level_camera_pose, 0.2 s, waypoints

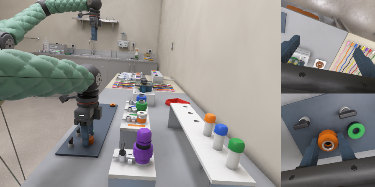R -159 312 523, 0 100 0, 1 0 100, 37. L -303 -32 1168, 0 100 0, -13 0 99, 110. Base. Camera 335, 2 26 96, 100 -7 0
R460578381500600500501500600037 L424492542500600500487500599110 B500500500

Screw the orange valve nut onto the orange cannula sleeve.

R460578381500600500501500600027
